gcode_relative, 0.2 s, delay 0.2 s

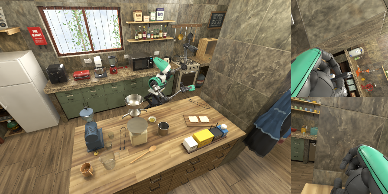R 566 -114 299, -1 73 -68, 66 52 54, 10, tips 17 29 106, 18 65 107, 6 44 75, -10 40 66, -22 39 60. L 418 195 718, 42 -91 4, -87 -39 29, 1, tips 18 -35 106, 20 -56 108, 6 -46 63, -10 -44 56, -23 -42 51. Base. Camera 837 -1601 1155, -46 67 -58, 82 57 0

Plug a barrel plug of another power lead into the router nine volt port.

T1 G91 G1 X0.3 Y0.2 Z-0.2 A0.0 B0.0 C0.0 S10.6
T2 G91 G1 X0.2 Y0.3 Z-0.1 A0.0 B0.0 C0.0 S0.0
M100 (base) 7.0 9.3 3.7
